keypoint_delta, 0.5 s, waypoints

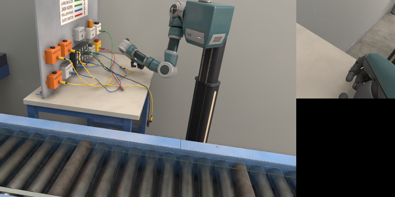R -18 607 1752, -7 91 42, 99 0 16, 12, tips 18 28 106, 17 66 108, 6 44 74, -10 40 66, -21 40 59. Base. Camera 1486, 4 43 90, 100 -9 0

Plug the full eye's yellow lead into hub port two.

R489496529435485475426486514t500500500i500500500m500500500r500500500l500500500 B500500500
